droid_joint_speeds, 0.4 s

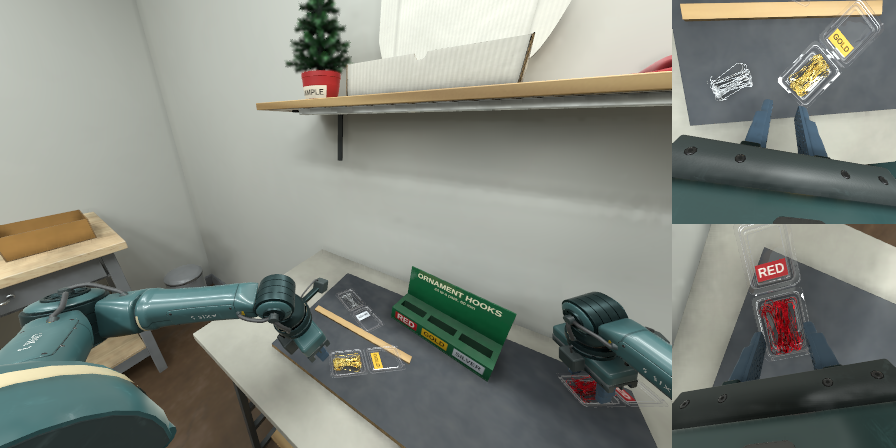R joints 63 29 -62 64 -139 93 91, 610 -310 51, 16 -35 -92, -90 -45 1, 47. L joints 49 66 -61 130 -121 74 35, 405 226 88, 34 -16 -93, -43 -90 0, 28. Torso joints 436. Base. Camera 112 40 549, 82 40 -41, 44 -90 0

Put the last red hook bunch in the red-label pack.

[-0.02, 0.00, -0.01, -0.01, -0.01, -0.04, -0.01, 0.48, 0.00, 0.00, 0.00, 0.00, 0.00, 0.00, 0.00, 0.74, 0.000, 0.000, 0.000, 0.000]
